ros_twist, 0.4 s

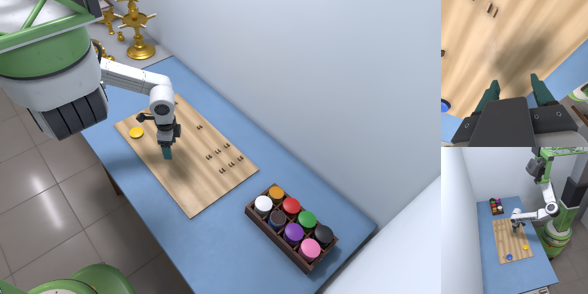R 590 165 77, 0 0 -100, -69 -73 0, 68. Base. Camera 279 -462 935, 42 47 -78, 77 -64 3

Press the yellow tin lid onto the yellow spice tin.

twist: {linear: {x: -0.047, y: 0.234, z: -0.027}, angular: {x: 0.00, y: 0.00, z: 0.00}}
gripper: {position: 0.068}
cmd_vel: {linear: {x: 0.000, y: 0.000}, angular: {z: 0.000}}
